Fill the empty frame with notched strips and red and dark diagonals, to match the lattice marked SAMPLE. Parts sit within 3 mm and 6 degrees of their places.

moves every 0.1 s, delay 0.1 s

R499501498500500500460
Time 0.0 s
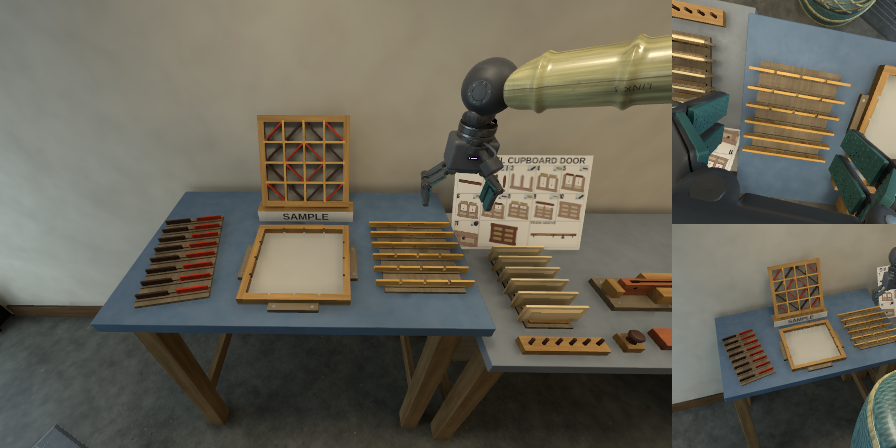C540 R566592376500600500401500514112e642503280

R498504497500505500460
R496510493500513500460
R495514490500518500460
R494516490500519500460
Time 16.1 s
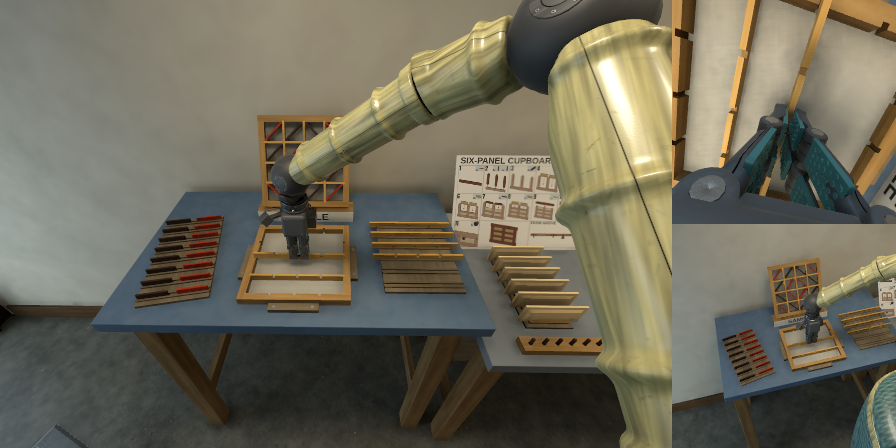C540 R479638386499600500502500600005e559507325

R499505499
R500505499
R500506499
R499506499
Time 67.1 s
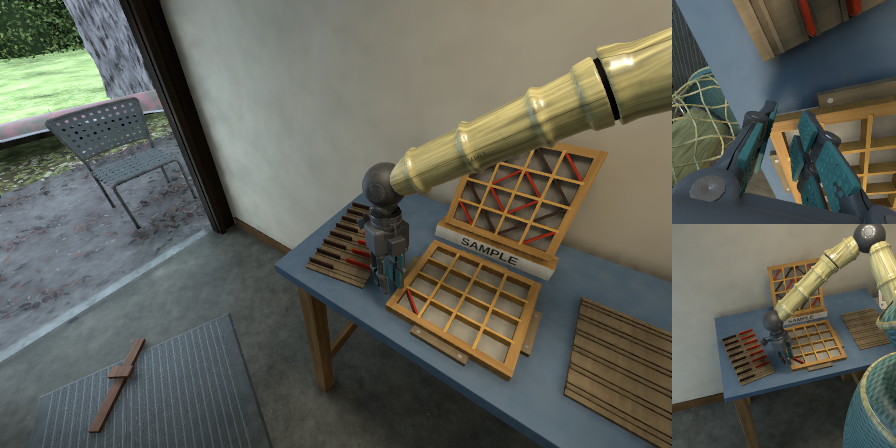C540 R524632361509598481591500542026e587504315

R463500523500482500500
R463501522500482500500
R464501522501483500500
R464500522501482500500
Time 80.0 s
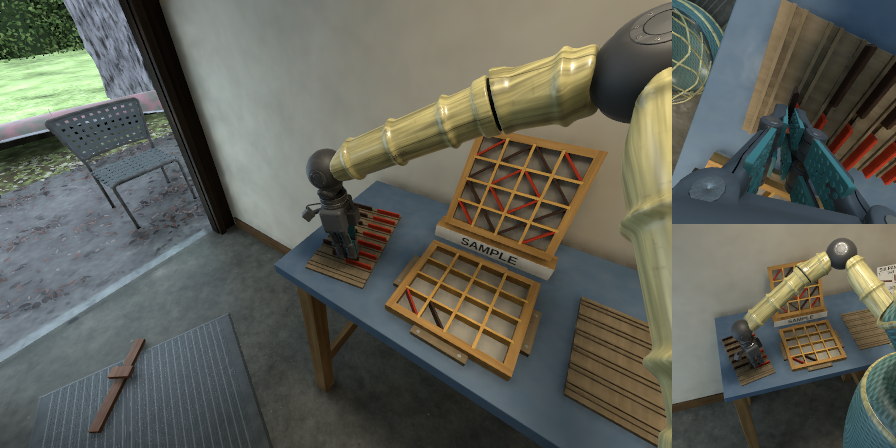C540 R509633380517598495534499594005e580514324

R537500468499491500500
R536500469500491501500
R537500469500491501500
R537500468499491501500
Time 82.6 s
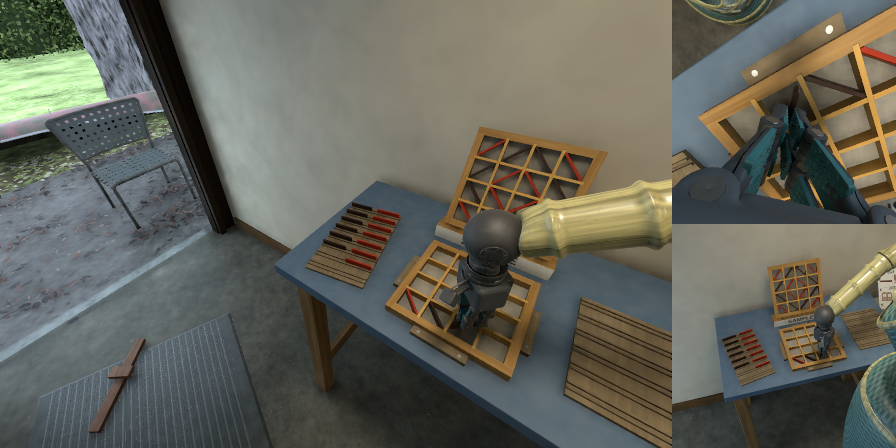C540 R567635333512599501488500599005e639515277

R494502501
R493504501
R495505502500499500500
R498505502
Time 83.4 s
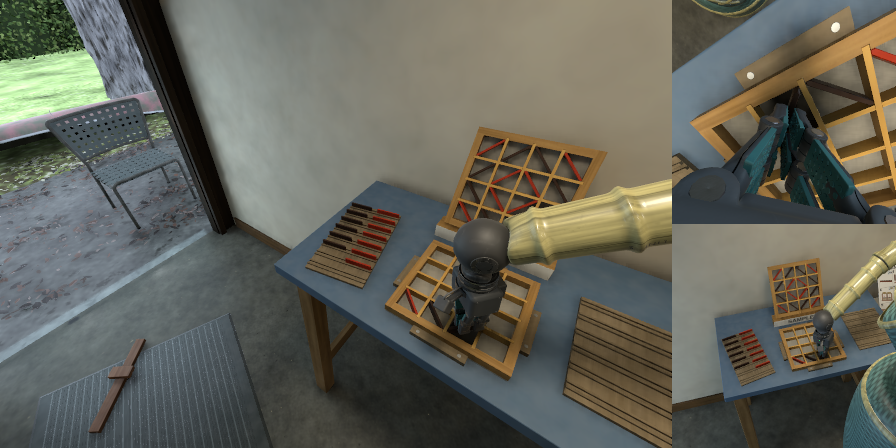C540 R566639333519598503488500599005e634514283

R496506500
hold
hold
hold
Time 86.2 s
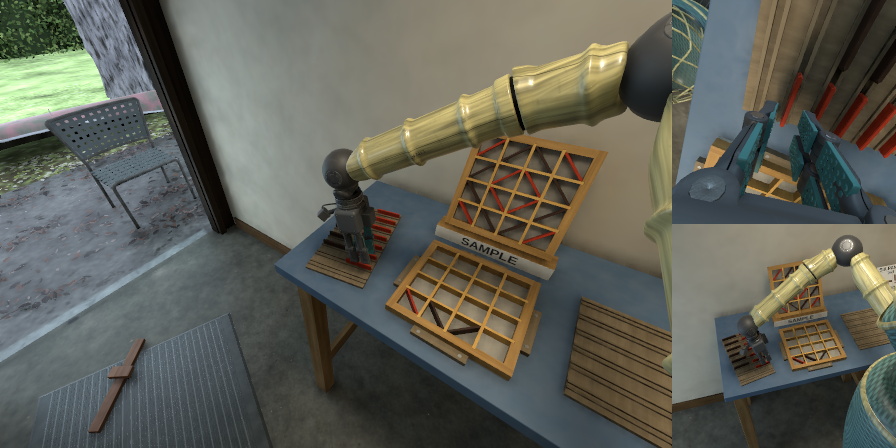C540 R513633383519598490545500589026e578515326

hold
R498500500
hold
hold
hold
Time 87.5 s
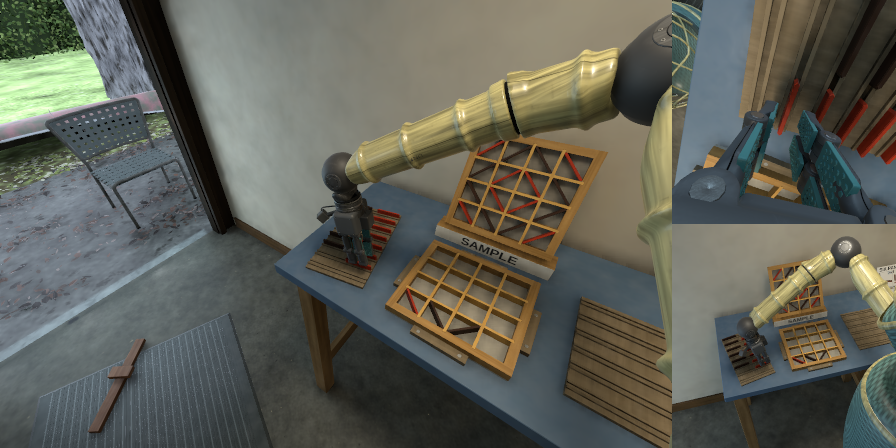C540 R513638382518598491546500589026e578517327

R498510500
R498504500
hold
hold
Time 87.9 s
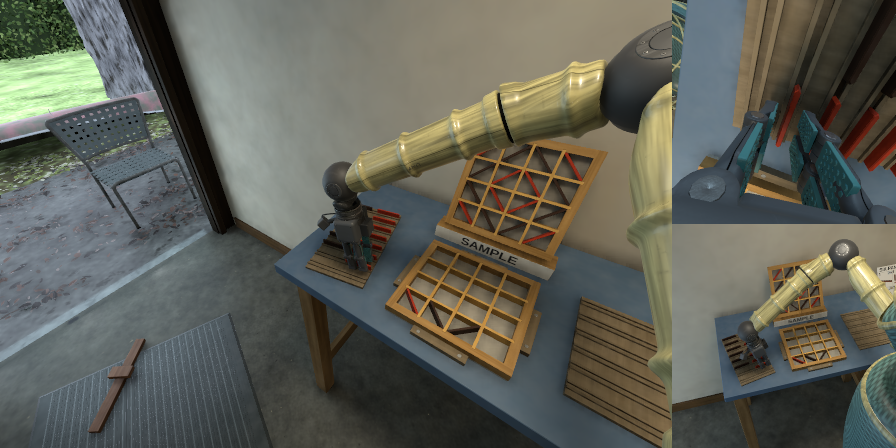C540 R513641382518598491546500589026e577519328

R497500500500500500474
hold
hold
hold
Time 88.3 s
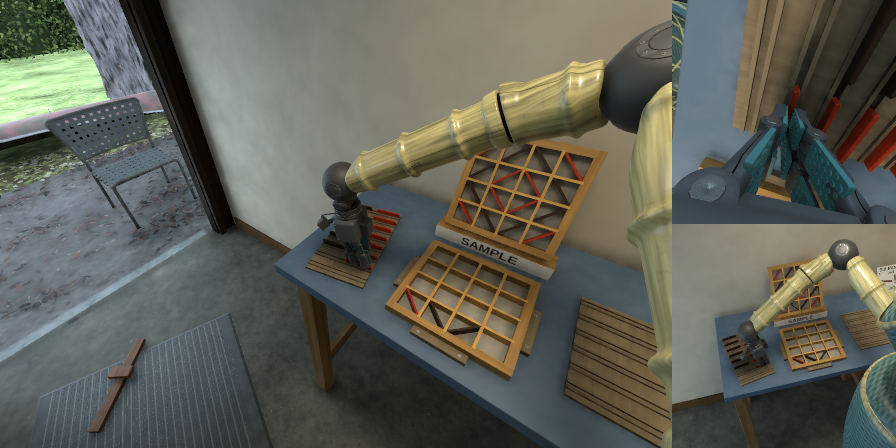C540 R513641382518598491545500589005e577519328

R498494500
R498484500
R505480493500498500500
R519484482500495500500
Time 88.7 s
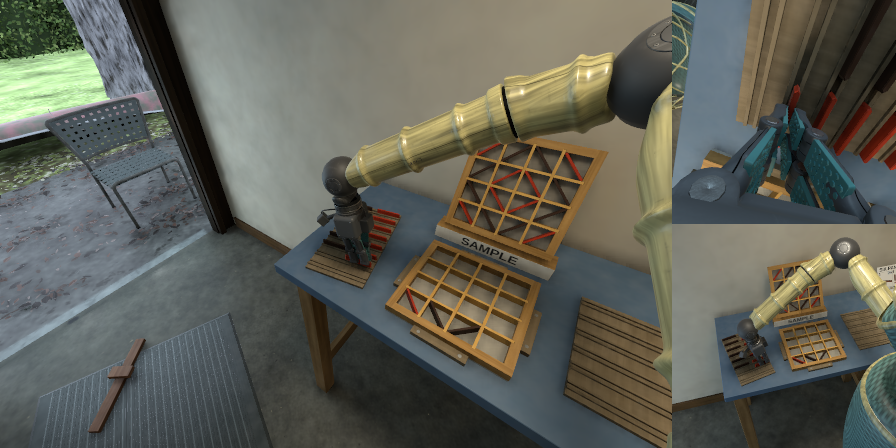C540 R515635381518598491544500590005e580515325

R530491473500492501500
R535495468500491501500
R536498466500490501500
R535500465500490501500
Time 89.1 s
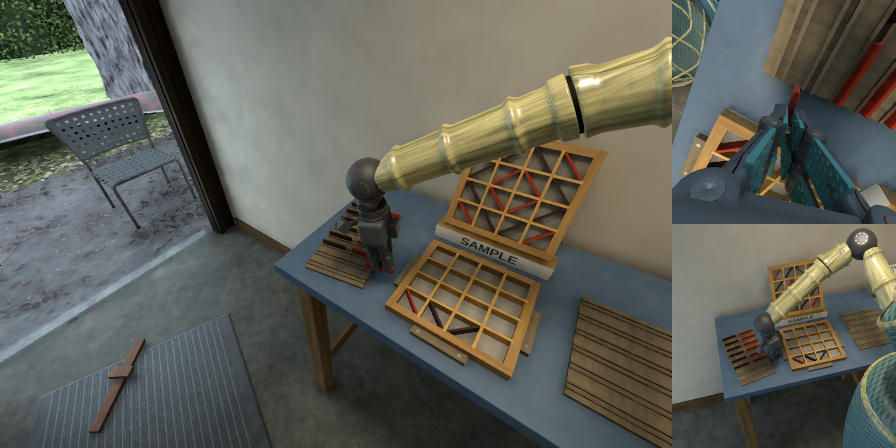C540 R530633368517598495532499595005e597510314

R536500465499490501500
R537500465499490501500
R536500466500490501500
R536500466500490501500
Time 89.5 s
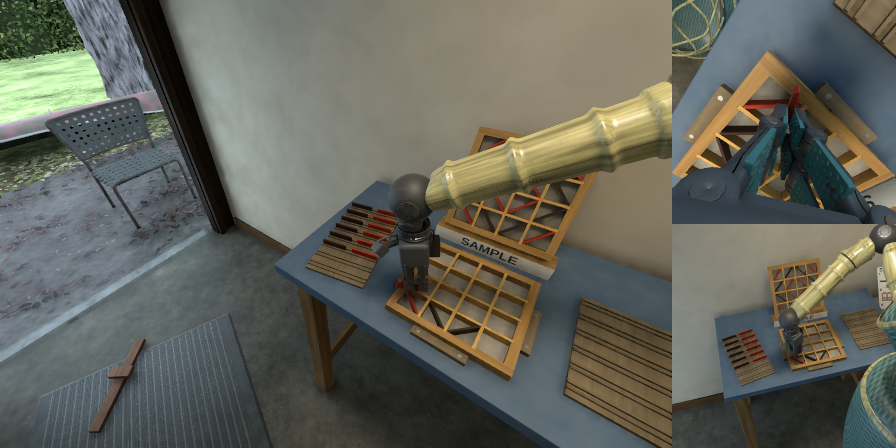C540 R547633352515599498517500599005e616510300

R536500466499490500500
R535500466499490500500
R535500467500490501500
R534500468500490501500
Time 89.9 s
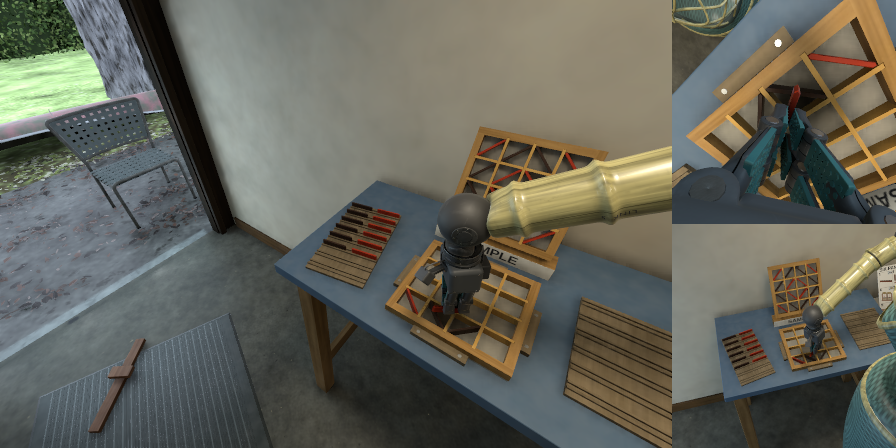C540 R564633337513599501501499600005e636513280

R530501471499492500500
R524502476499493500500
R517503483499495500500
R511504488499496499500
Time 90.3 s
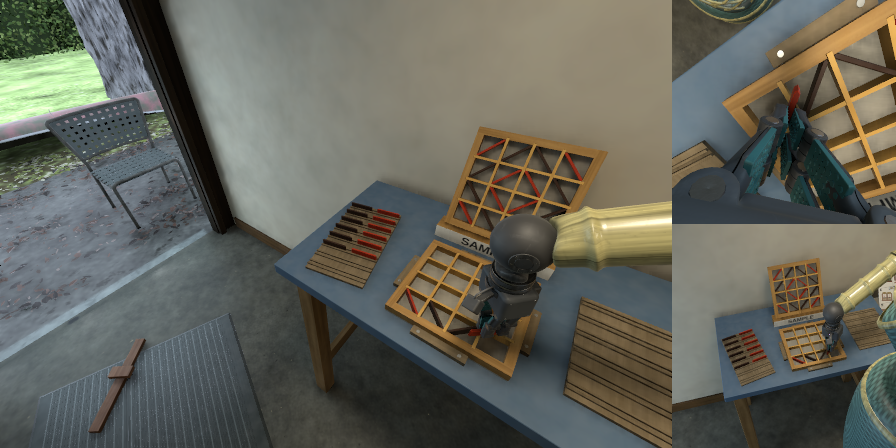C540 R576633326511599502490499599005e649520262

R506504494
R499502499
R496500501500500500500
hold
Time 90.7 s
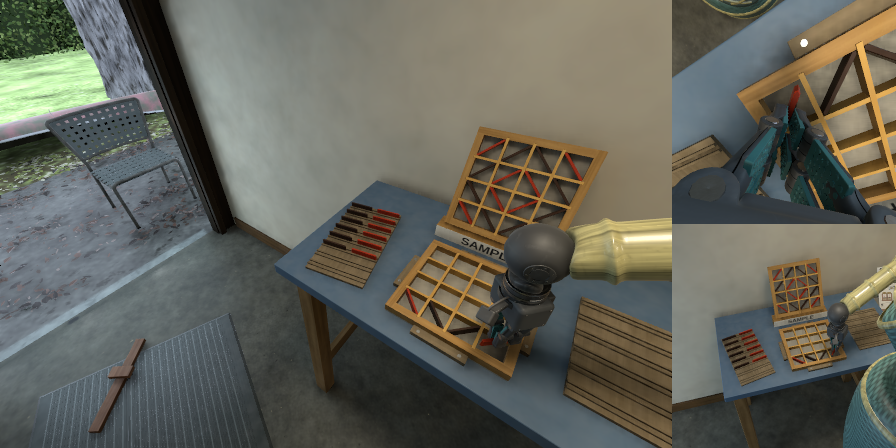C540 R579635323512599501488500599005e651521260

hold
hold
hold
R495499503
R494498503
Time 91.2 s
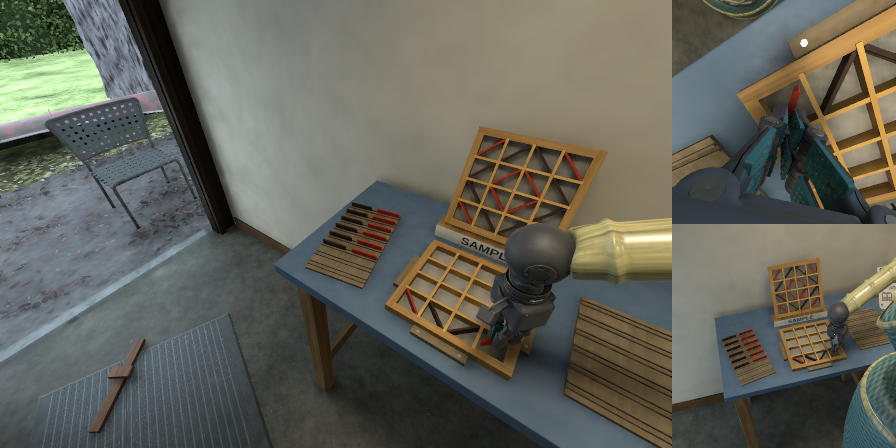C540 R579635323512599501488500599005e651521260

hold
hold
hold
R495502501
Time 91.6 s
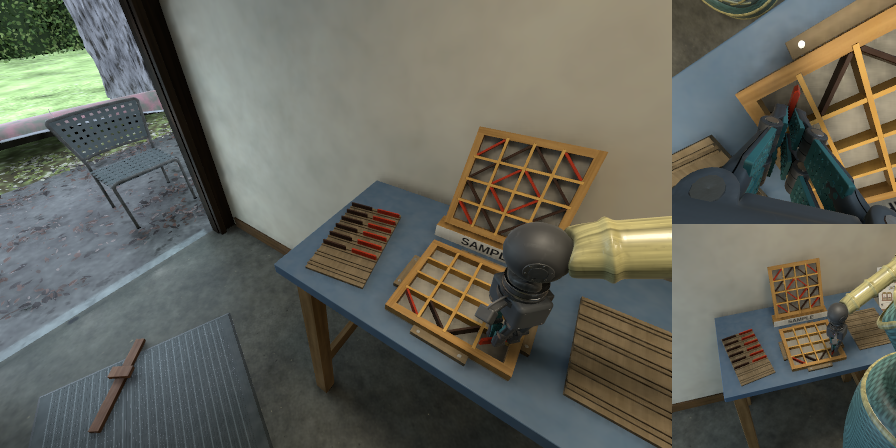C540 R579634324512599501488500599005e651521260

R493505501
R495505501
R497505501
R497506501501500497500
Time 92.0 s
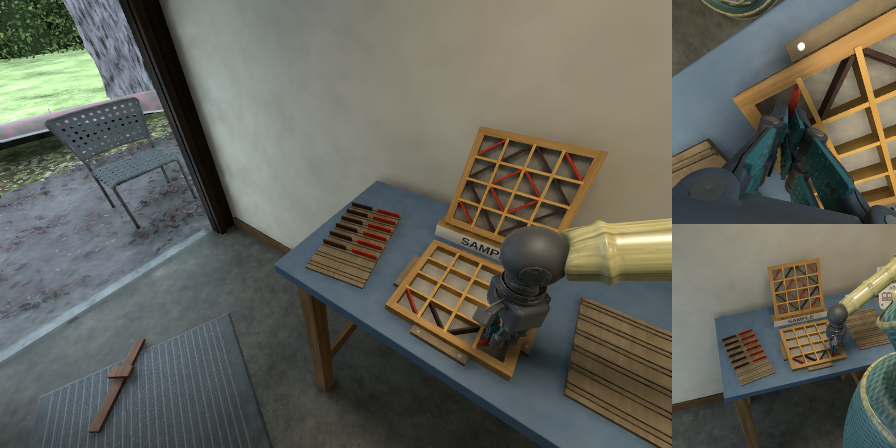C540 R578637324512599501488500599005e651522262

R495507501501500494500
R493508501501500494500
R494509502500500495500
R496506501
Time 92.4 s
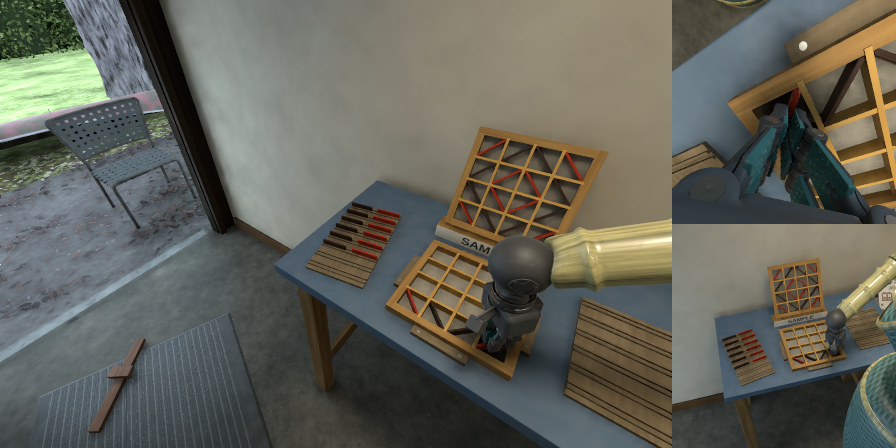C540 R578640324520598503487500599005e646519269

hold
hold
hold
hold
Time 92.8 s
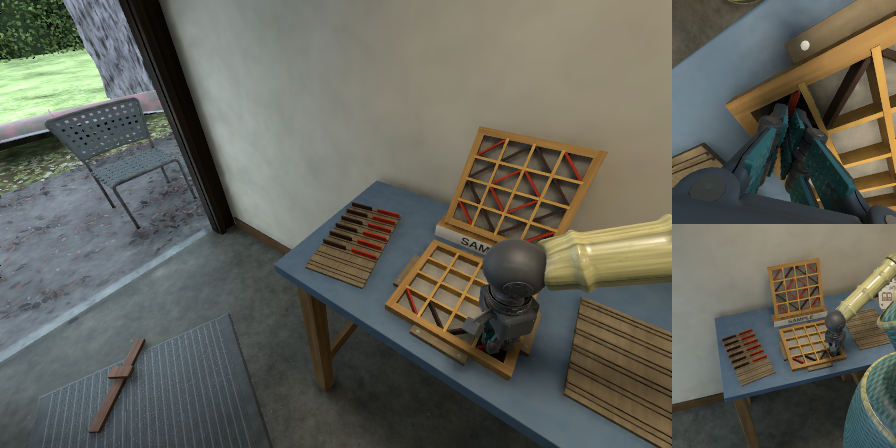C540 R578641324520598502487500599005e646519270

R495499501500501500510
R496499501500501500506
hold
hold
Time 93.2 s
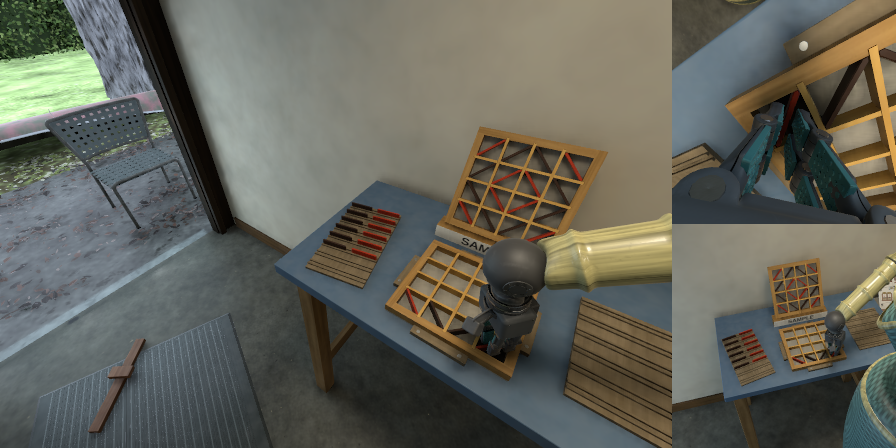C540 R578641324520598502488500599012e646519270

R495495502
R494485503
R487480509500502500500
R475482520500504500500e506510500
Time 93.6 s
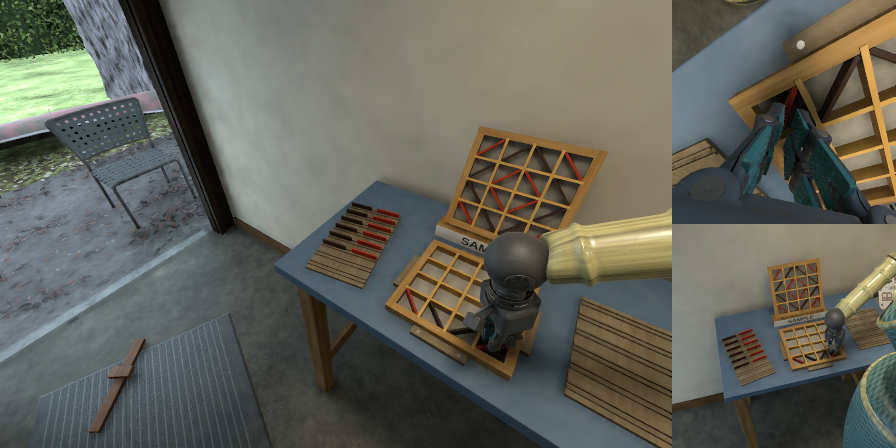C540 R577637324520598502489500599012e645517269

R465488531500506499514e496509518
R460494537500508500500
R459497538500508500500
R459499537500508500500
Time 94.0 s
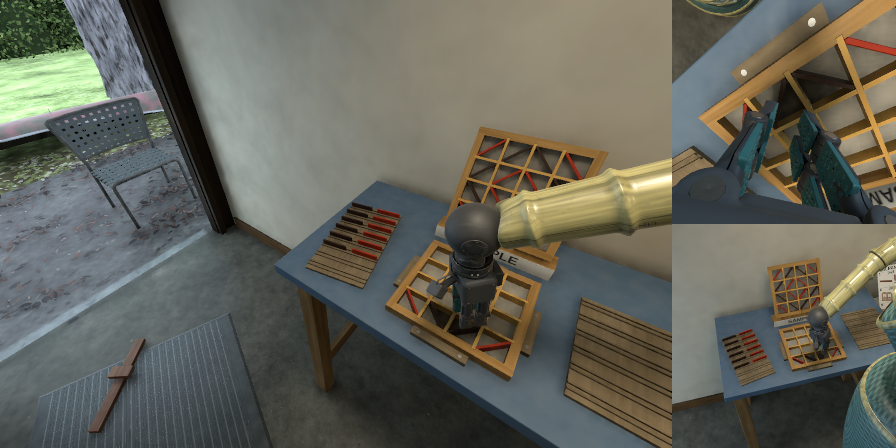C540 R561632340521598500500500600026e628510288

R458500537500508501500
R458500538501508501500
R459500538501508501500
R459500538501508501500
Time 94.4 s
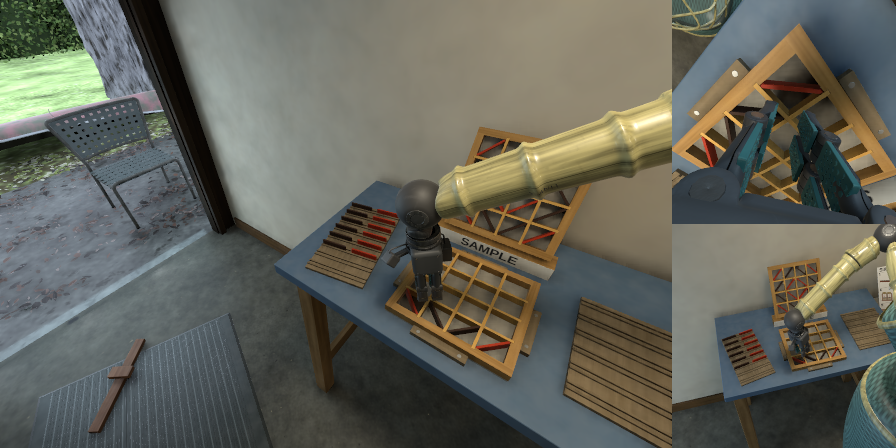C540 R544632356521598497512500599026e610509305

R460500538501508500500
R460501537500508500500
R460500537500508501500
R461500536501508501500
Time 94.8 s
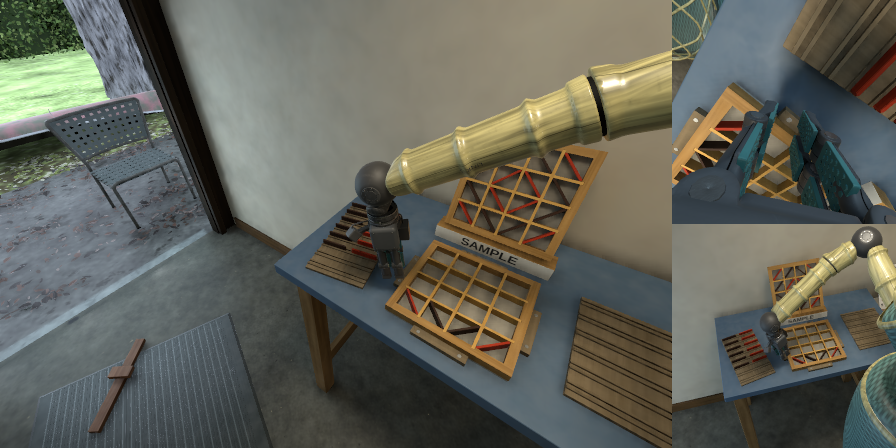C540 R528632372521598494524501597026e593512317

R460501537501508500500
R460501537501508500500
R461501536501508501500
R463500535501507501500
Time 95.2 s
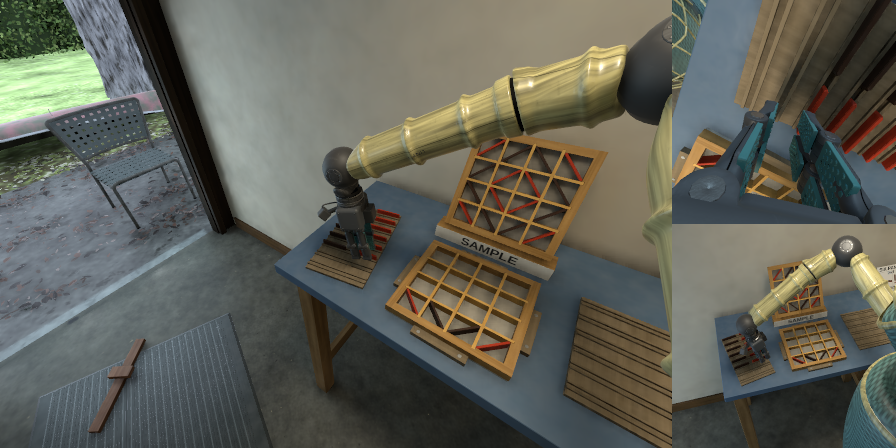C540 R511632388520598492536500593026e575517328

R467501531501506500500
R471502526501506500500
R478503520501505500500
R485503515500503500500
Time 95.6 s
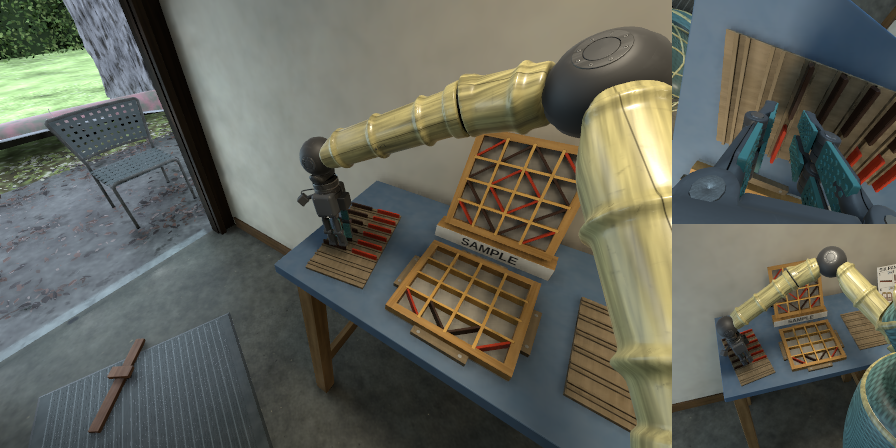C540 R500633399519598491543500590026e565522333

R490504509500502500500
hold
hold
hold
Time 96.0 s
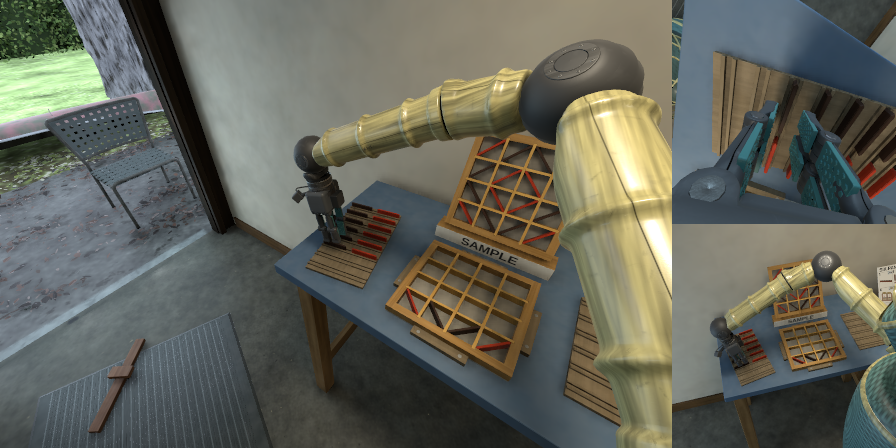C540 R497634402519598490546500589026e560525335

hold
hold
hold
R499500499
R500501499
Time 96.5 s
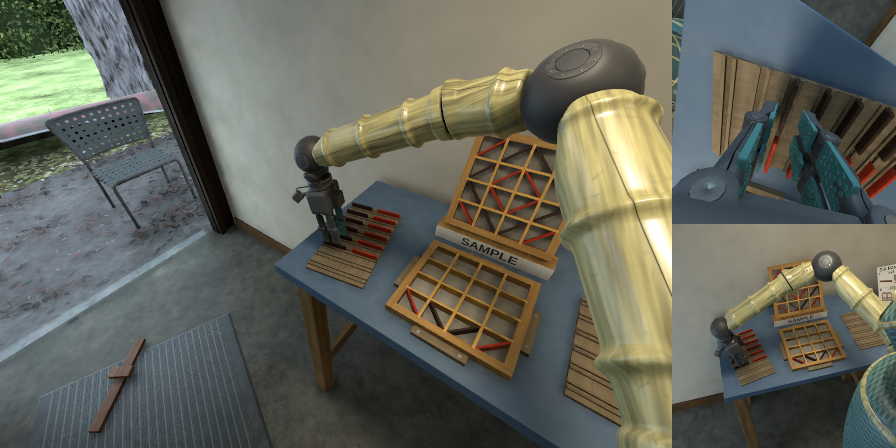C540 R497634402519598490546500589026e560525335

hold
hold
R498502500
R499510500
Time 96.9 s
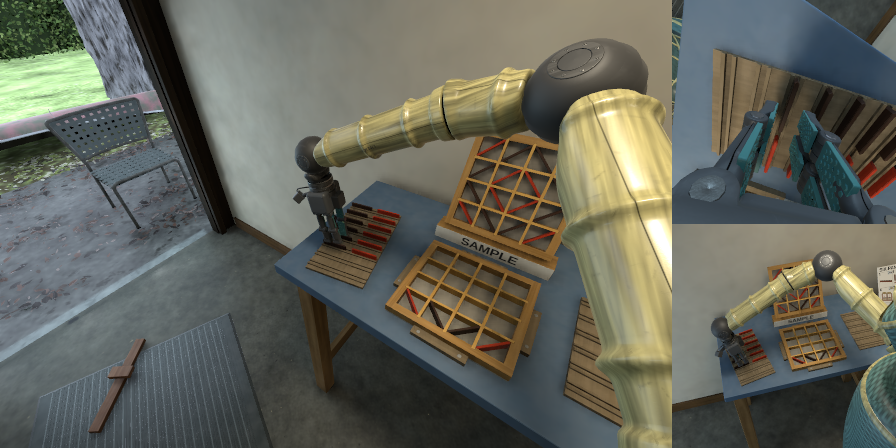C540 R497634402519598490546500589026e560525335

R499518500
R499517500
R498510500
R498504499
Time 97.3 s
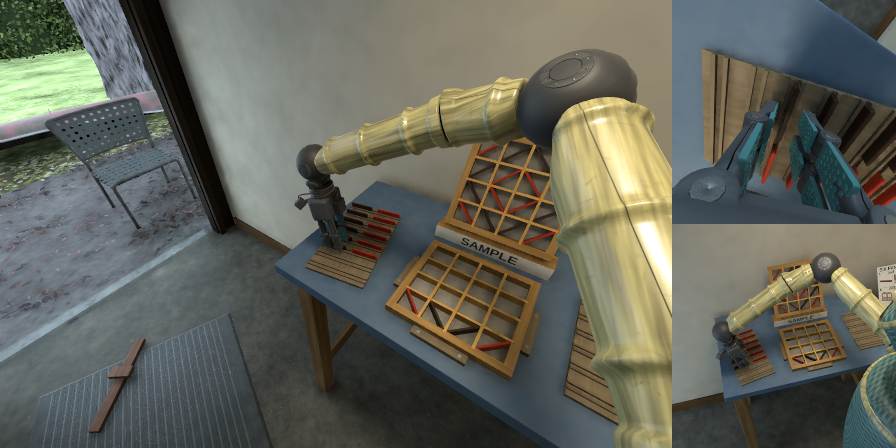C540 R498640402519598490546500589026e560528336

hold
hold
R498500501500500500474
hold
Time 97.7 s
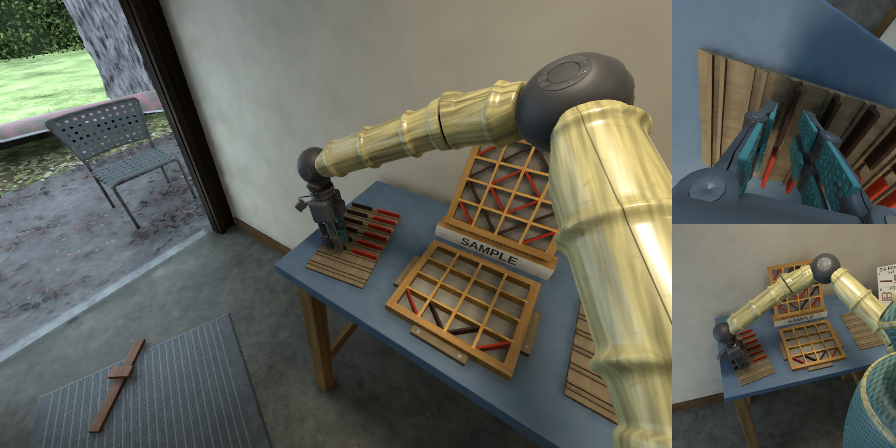C540 R498641402519598490546500589026e560528336

hold
hold
R498499499
R498490499
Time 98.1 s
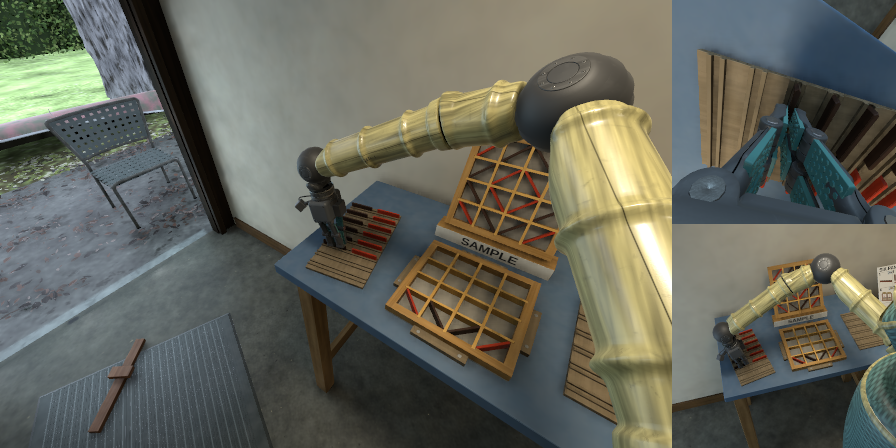C540 R498641402519598490546500589005e560528336

R500481498500501501500
R512481490500507501500
R525488480501514501500
R531493475501517501500
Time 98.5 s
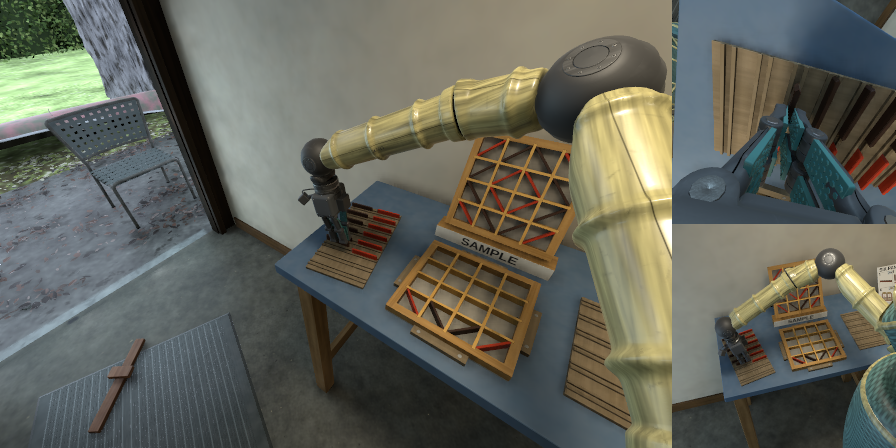C540 R504634397516598490555499584005e568522332

R532497474500518501500
R531499474500518501500
R532500474500519501500
R533499473500519501500
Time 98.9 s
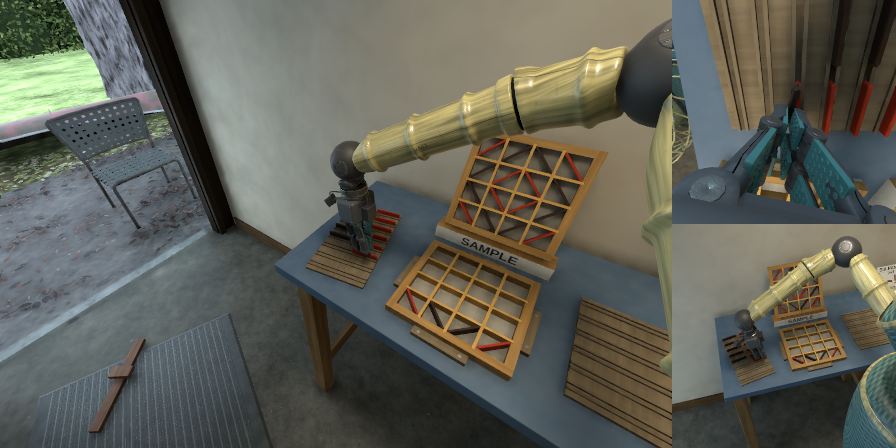C540 R519633385511599488576499565005e584515323

R533499473500518501500
R532500474501518501500e562505471
R531500474501518500500
R531499474501518500500
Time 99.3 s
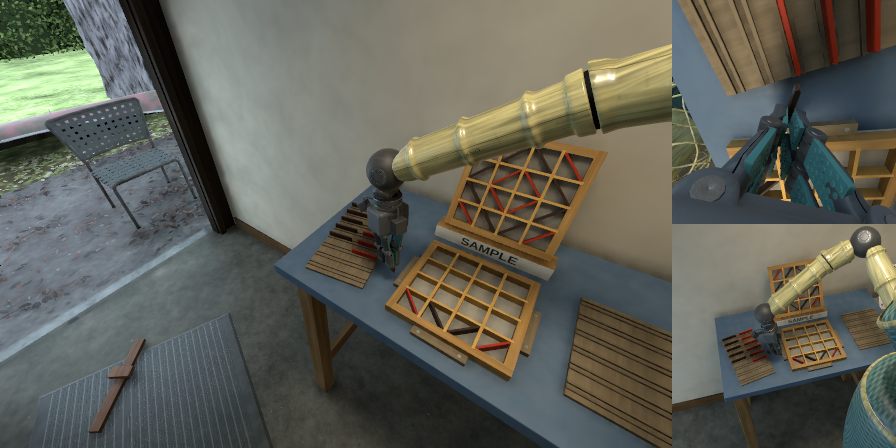C540 R534633374506599487591500542005e598509312

R531500475501518500500
R528501478501516500500
R523502481501514500500
R515504486500510500500
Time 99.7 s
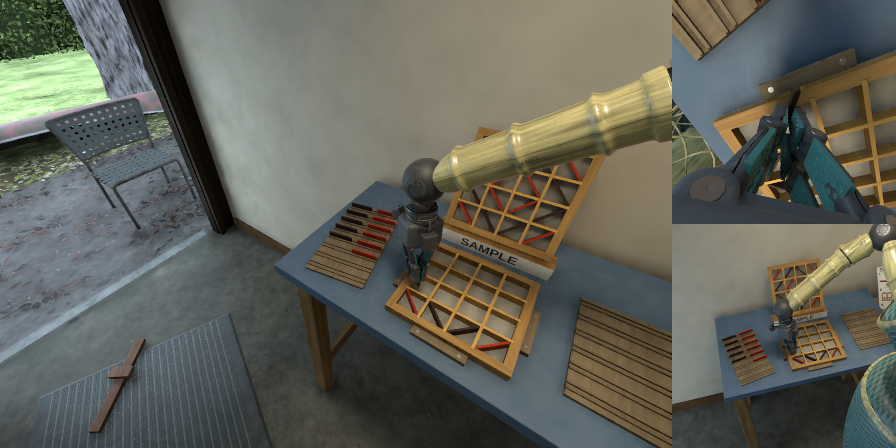C540 R547634363502599488598500518005e610505301

R509505491500507500500
hold
R499500500
R497499501
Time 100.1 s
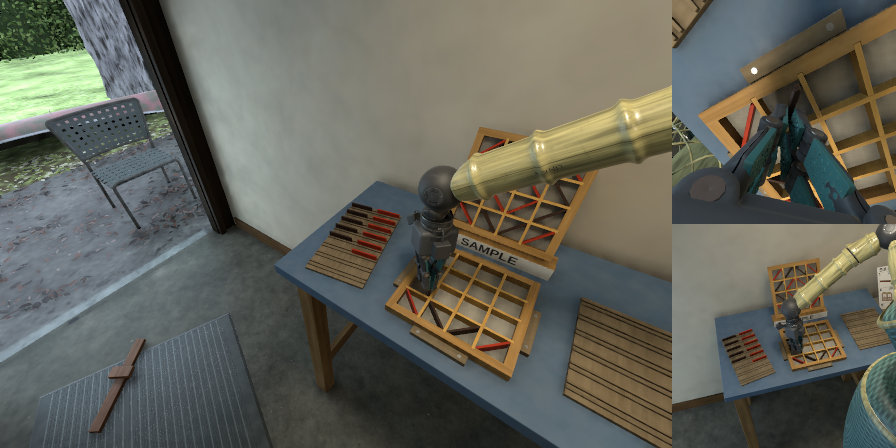C540 R551635360501599488599500512005e613505299

hold
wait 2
R495499501
hold
hold
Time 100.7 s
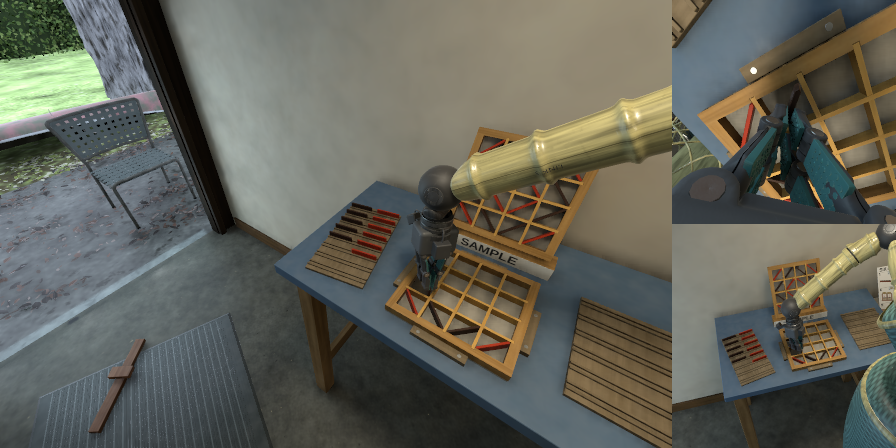C540 R551635361501599488599500512005e613505299

hold
R497502502
R497505502
R497506501
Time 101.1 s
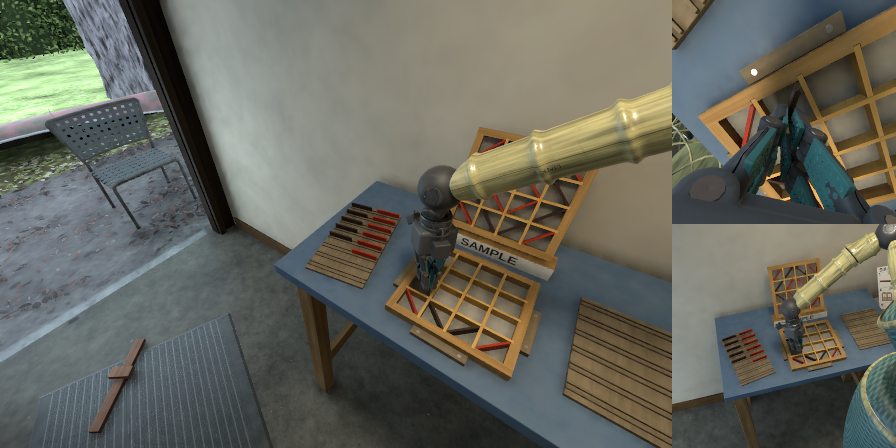C540 R551636361501599488599500512005e612505299

R497505499
R497506500497500499500
R496507501494500499500
R496509503494500499500
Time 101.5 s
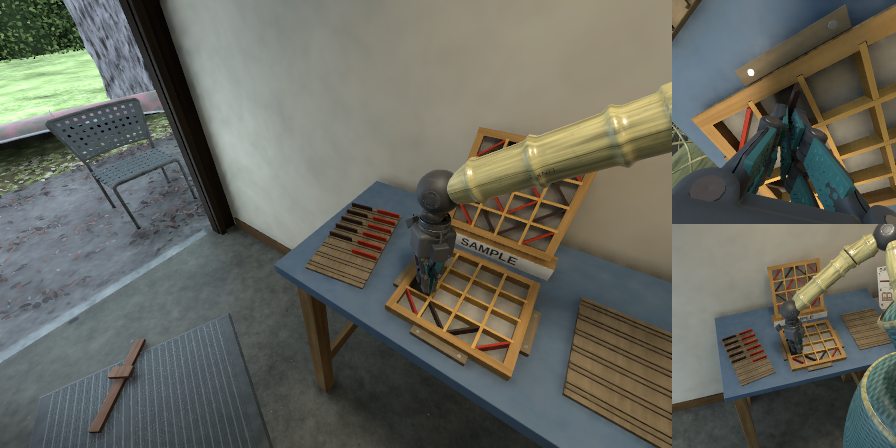C540 R551639361502599484599500512005e611507302

R496509503496500500500
R497505501498500500500
R497501500
hold
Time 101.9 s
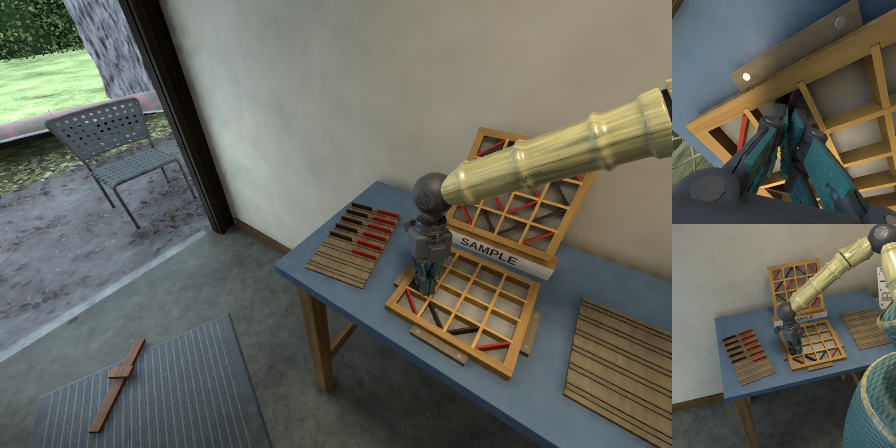C540 R551641361502598480599500512005e610510305

hold
R497500501500500500510
R497500501500500500506
hold
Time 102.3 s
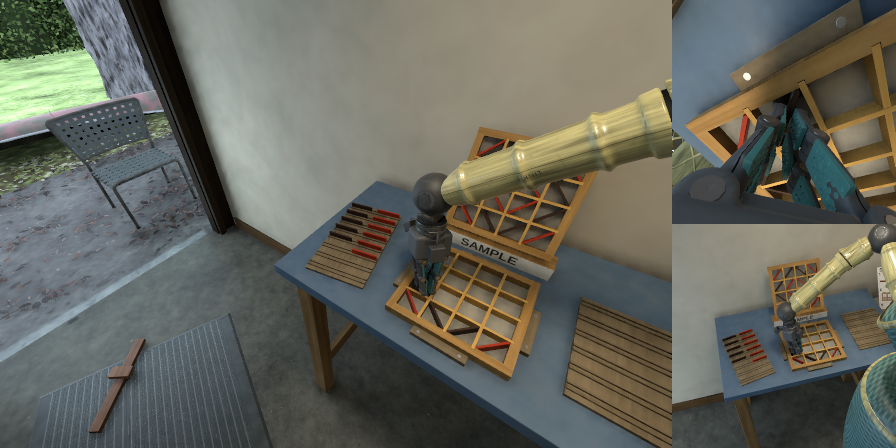C540 R551641361502598480599500512013e610510305

hold
R496498501
R495490502500499500500
R493481504500497500500
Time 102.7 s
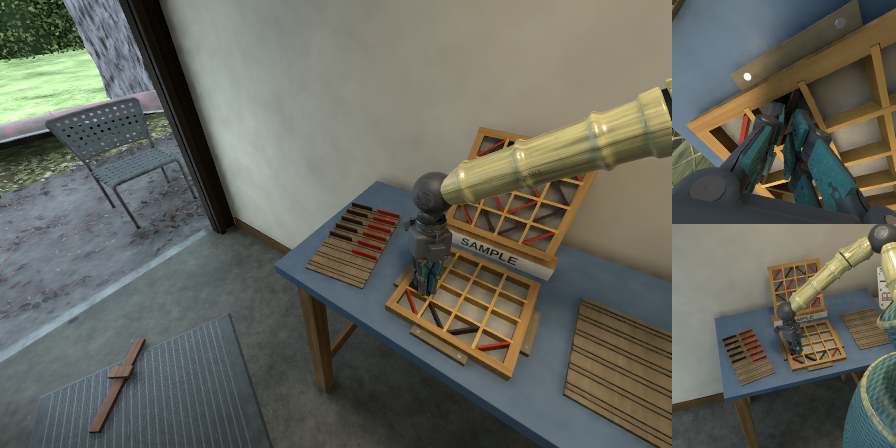C540 R550639362503598479599500513012e610509304

R485480510500491500500
R478486517500484500514
R474493521500481500500
R474497522500481500500
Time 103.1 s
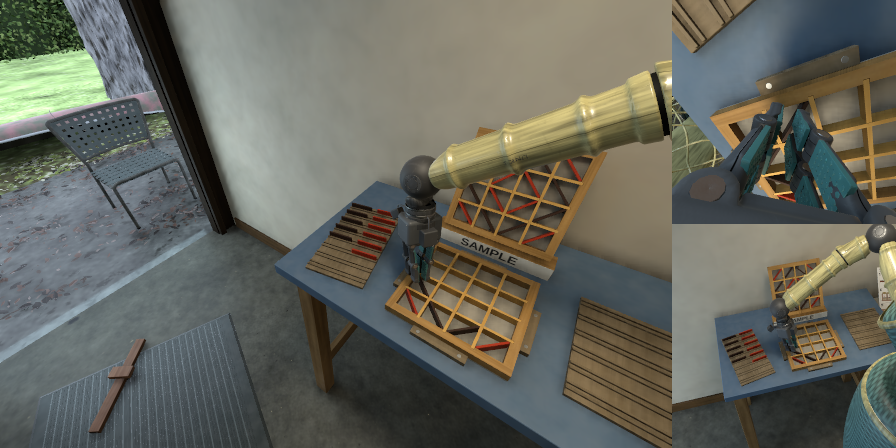C540 R543633368507598480594500533026e605508308

R475499520500481500500
R475499520500481500500
R474500520501481500500
R474500520501481500500
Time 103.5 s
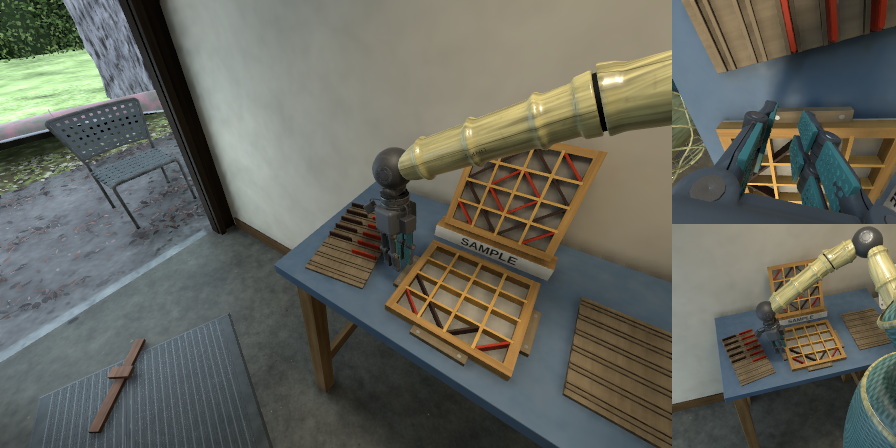C540 R533633377512598483581500559026e595512317

R475500520500481500500
R475501520500481500500
R475501521501481500500
R476501519501482500500
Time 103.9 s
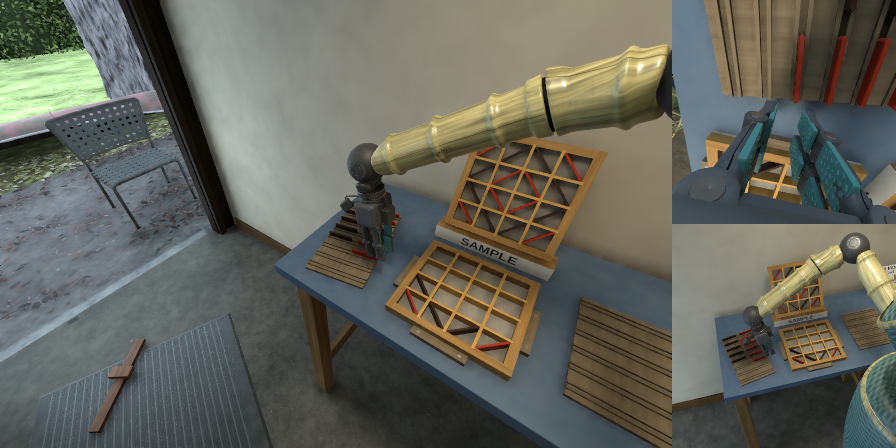C540 R524633386517598487560500580026e585516324

R480502516501485500500
R485504512500489500500
R491503506500494501500
hold
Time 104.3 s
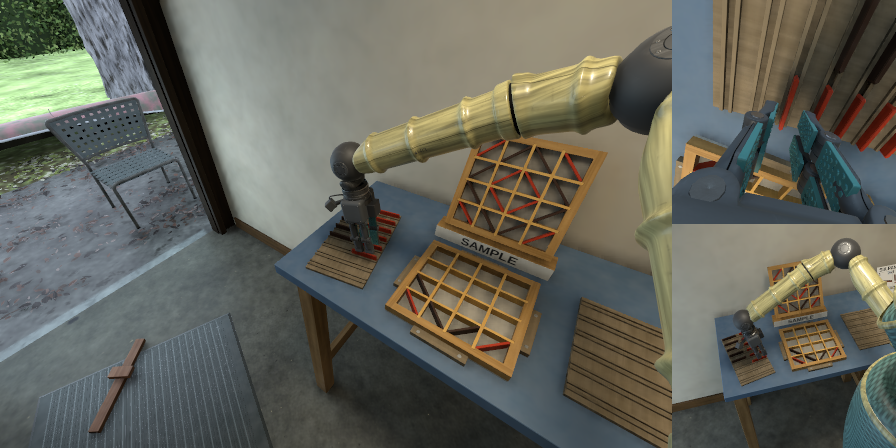C540 R518634392518598490546500589026e580519327

hold
hold
hold
hold
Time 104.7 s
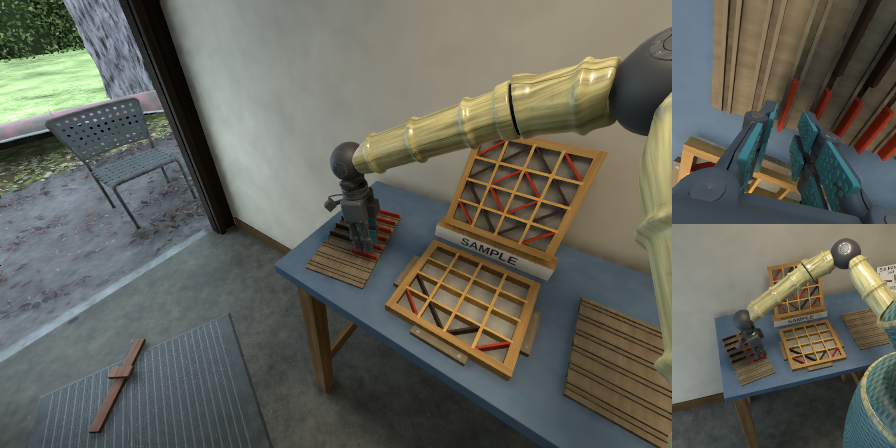C540 R518634391518598491546500589026e580519327

R498500499
hold
hold
hold
R498511500
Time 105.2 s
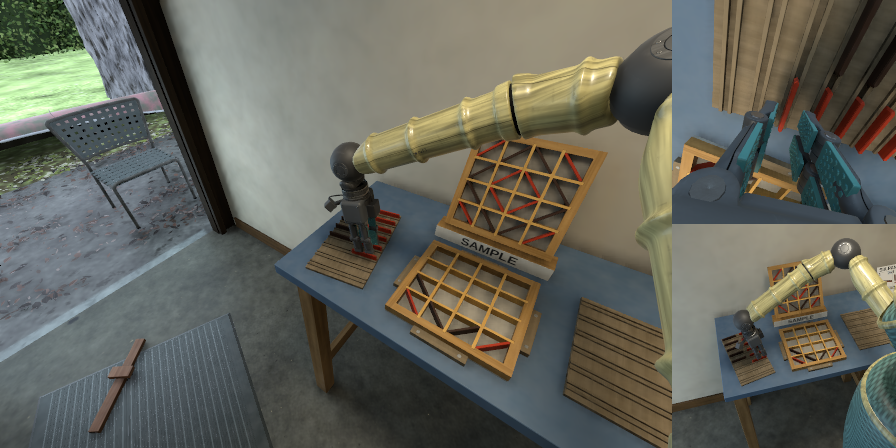C540 R518634391518598491546500589026e580519327

R497520500
R497518500
R498510500
hold
